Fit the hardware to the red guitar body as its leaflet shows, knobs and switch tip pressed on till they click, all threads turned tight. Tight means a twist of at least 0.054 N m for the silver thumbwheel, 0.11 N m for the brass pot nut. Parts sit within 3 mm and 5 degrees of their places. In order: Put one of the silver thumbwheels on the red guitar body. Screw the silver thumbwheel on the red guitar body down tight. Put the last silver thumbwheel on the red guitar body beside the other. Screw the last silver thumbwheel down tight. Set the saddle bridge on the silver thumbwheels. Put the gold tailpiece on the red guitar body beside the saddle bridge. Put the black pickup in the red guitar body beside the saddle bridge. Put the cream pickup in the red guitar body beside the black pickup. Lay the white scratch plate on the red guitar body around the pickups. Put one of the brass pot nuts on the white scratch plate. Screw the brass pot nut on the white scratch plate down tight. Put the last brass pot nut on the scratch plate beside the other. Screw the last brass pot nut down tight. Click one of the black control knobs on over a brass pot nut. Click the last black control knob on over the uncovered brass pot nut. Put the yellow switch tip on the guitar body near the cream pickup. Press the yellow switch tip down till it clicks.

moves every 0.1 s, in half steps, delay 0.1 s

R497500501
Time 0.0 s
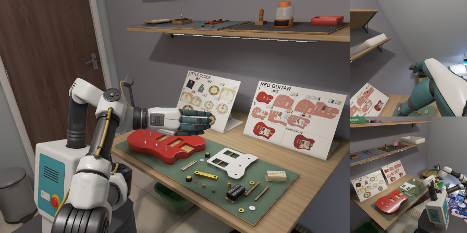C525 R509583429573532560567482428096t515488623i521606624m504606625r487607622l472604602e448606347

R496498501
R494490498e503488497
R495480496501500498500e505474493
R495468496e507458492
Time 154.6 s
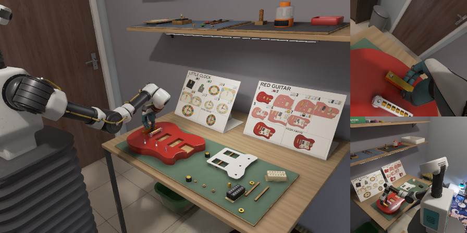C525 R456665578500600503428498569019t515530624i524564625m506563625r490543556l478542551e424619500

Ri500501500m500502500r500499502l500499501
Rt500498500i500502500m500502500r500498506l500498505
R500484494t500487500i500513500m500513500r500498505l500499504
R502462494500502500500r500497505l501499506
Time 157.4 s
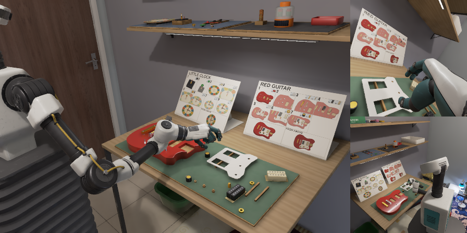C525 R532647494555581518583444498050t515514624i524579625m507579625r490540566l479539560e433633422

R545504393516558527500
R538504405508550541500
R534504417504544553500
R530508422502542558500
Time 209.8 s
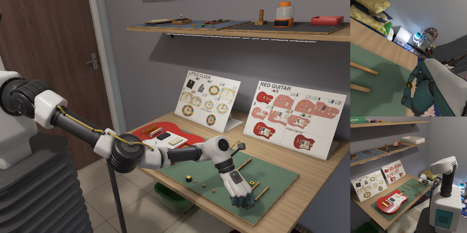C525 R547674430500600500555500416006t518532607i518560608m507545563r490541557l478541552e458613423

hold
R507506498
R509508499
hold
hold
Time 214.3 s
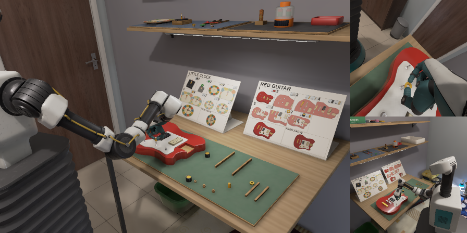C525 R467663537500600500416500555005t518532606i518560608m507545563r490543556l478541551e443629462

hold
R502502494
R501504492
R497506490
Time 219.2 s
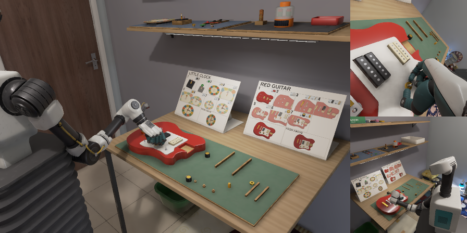C525 R467669536501600500593500463011t517529607i518565608m507544573r490541562l478540556e402642476

R506502496500382500500r500500502l500500502
R506502496500382500500r500500502
R505502498502384501500r500500502
R505502498502390501500l501499501
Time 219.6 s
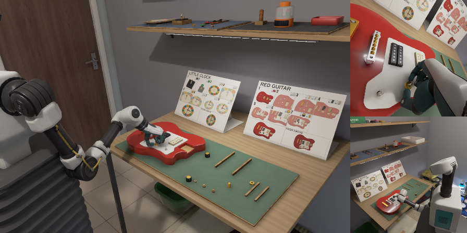C525 R467669536500600499589500547011t517529607i518565608m507544574r490541564l478540558e405648458

R503502497502390501500r500499501
R503502497502394501500
R503502497502394501500
R503502497501392503500
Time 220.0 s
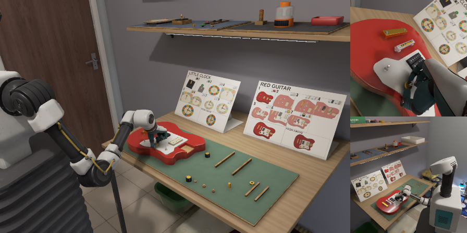C525 R467669536501600499529501596011t517529607i518565608m507544574r490540566l479539559e424644444

R501500498501386503500
R501500498501384503500t500505500i500495500
R501500496501384503500
R499498497501402503500i500495500
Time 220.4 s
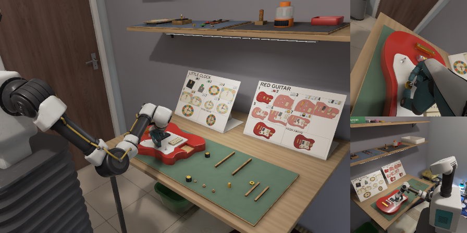C525 R467669536502600500450501586010t517530607i518564608m507544574r490540566l479539559e439635449

R499498497501444503500t500500499i500498499
Rt500502497i501495497m500500499r500500499l500500499
Rt501506496i502493496m500500497r500500497l500500497
Rt501504498i501496498l501500497
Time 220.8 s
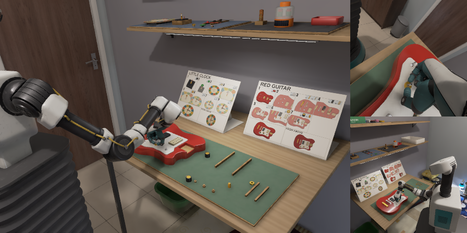C525 R467669537500600501416500555005t517532606i518560608m507544574r490540566l479539559e441630461

Rt501503499m500500497r500500497
R502504494500504500500t500504498i500495497m500500497r500500497l501501497
R502504494498540499500t500502499i500497498m500500497
R504506495498584499500i500496498m500500497r500500497
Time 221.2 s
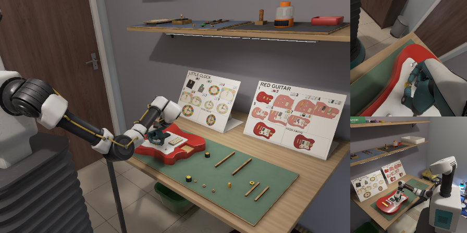C525 R467669536500600500417500556004t518533606i518560608m507544570r490540562l479539556e441630461

R505506493500612500500t501503498i501495497m500500497r500500497l500500498
R503506492503618499500t500504498i501494497m500500497l500500498
R502506494503614499500t501505497i502492496m500500497r500501498l500500498
R502506494502610501500t501506497m500500497l500501498
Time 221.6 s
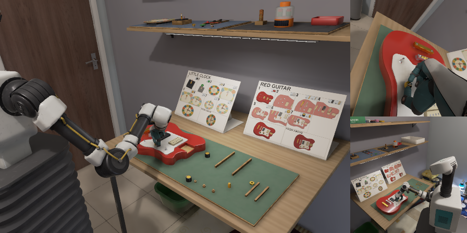C525 R467669536501600499473501596004t518533605i518561607m507544566r490540559l479540553e436637445

R502506494500608500500t501507497i502491496m500501498r500501499
R502506494501608498500r499501499
R501506496501608498500l500501499
R501506496500614500500r499501499
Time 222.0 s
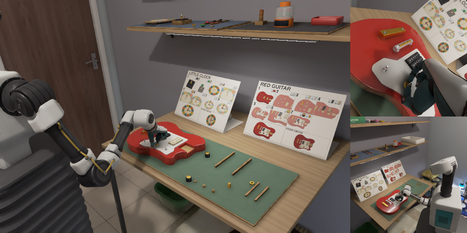C525 R467669536500600499549500587005t518533606i519561608m507545563r490541557l479541551e419646447

R501506496500616500500
R501506496499618497500
R501506496499620497500r500502499
R501506498500622500500
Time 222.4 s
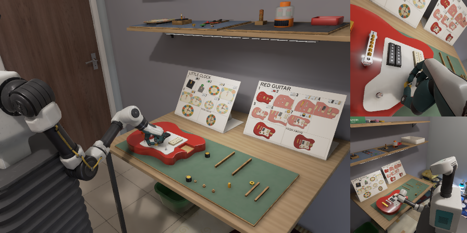C525 R467669535500600500598500521005t519533606i519560608m507545563r490542556l478542551e402647464

R501506498500616500500t500506498i500493497r500501500
R503506497499576497500t500502499i500498499r500499500
R503506497498528499500t500499500i500501500
Rt501496500i501503500r500499500
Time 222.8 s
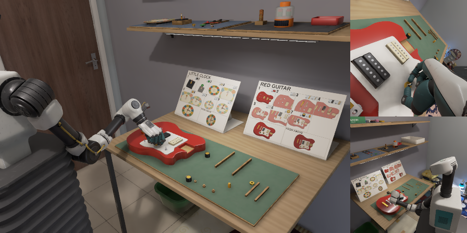C525 R467669536501600500586499449005t517533606i518560608m507545563r490543556l478542550e403640480

Ri500503500
hold
hold
hold
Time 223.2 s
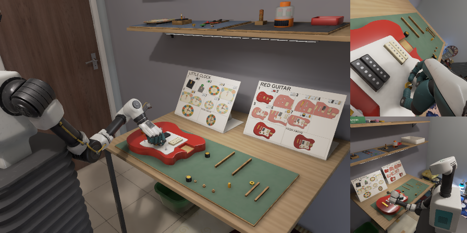C525 R467670535500600499585499448010t518529606i519563608m507545563r490542556l478542550e404640480

R501500496500494500500
R501502496500454500500i500501500m500499504r500499504l500500503
R501504496502410501500t499500501m500500506l500499503
R502504494502386501500i499501500m500500506r500499507l501498506
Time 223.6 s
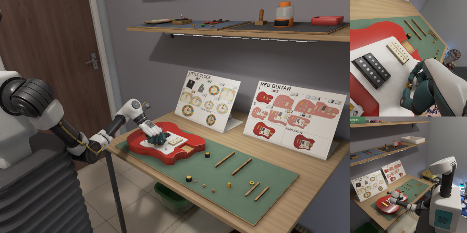C525 R467669536500600499591499460010t518529606i518564608m507545564r490542557l478542551e402641478

R504502495500380500500m499500506l500499503
R506502496500382500500m499499505r500500504l501498503
R507502498500382500500m500499504r500500502l501499503
R505502498502388501500m500500502r500500502l501499503
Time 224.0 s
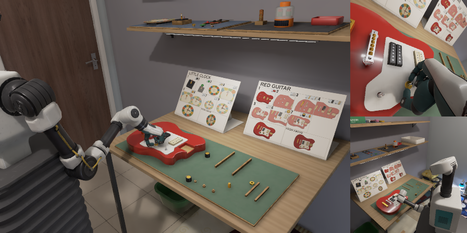C525 R467670535500600499591500542011t518529607i518565608m506544572r490541563l478540556e404648459

R503502497502392501500m500500501r500500502
R503502497501394503500m500500501
R503502497501394503500l500500501
R503502497501394503500
